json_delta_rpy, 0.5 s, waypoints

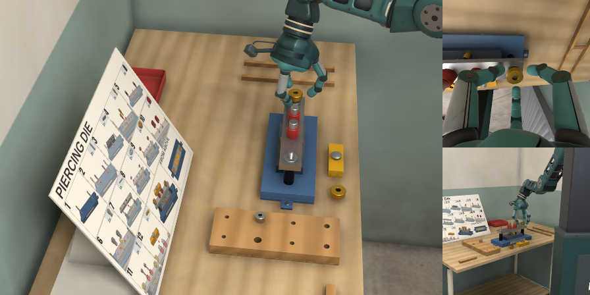R 574 107 917, 2 -18 -98, 11 -98 18, 46, tips 0 -32 153, 27 15 153, -28 16 153. Base. Camera -131 1168 1849, 49 -57 -66, -75 -66 0

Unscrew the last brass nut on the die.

{"arm": {"position": {"x": -0.3, "y": 2.5, "z": -2.6}, "rotation": {"roll": 0.3, "pitch": 0.0, "yaw": -56.9}, "grip": 0.19, "thumb": {"thumb_x": 0.0, "thumb_y": 6.6, "thumb_z": -0.9}, "index": {"index_x": -7.4, "index_y": -4.4, "index_z": -0.9}, "middle": {"middle_x": 6.8, "middle_y": -4.6, "middle_z": -0.9}}}
